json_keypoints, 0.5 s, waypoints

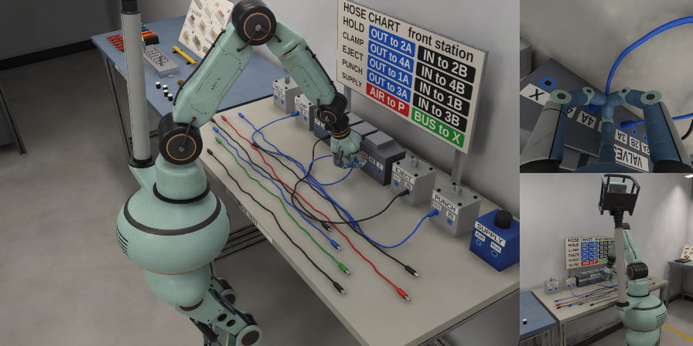R 494 -121 40, 36 3 -93, -18 98 -4, 0, tips 0 -8 133, 6 5 132, -4 5 132. Base. Camera -404 -1275 1004, 36 75 -56, 88 -48 -7
{"arm": {"points": [450.8, -124.1, 152.1, 495.9, -130.7, 40.6, 492.3, -111.0, 39.8], "thumb": [0.0, -8.0, 133.2], "index": [6.2, 4.6, 132.0], "middle": [-4.4, 4.9, 131.8]}, "base": [0.0, 0.0, 0.000]}

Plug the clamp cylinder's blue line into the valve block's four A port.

{"arm": {"points": [441.2, -125.2, 166.9, 488.2, -142.9, 55.7, 480.4, -100.6, 54.1], "thumb": [0.0, -20.5, 132.9], "index": [17.8, 10.6, 132.9], "middle": [-18.5, 9.9, 132.7]}, "base": [-0.2, 0.0, 0.000]}
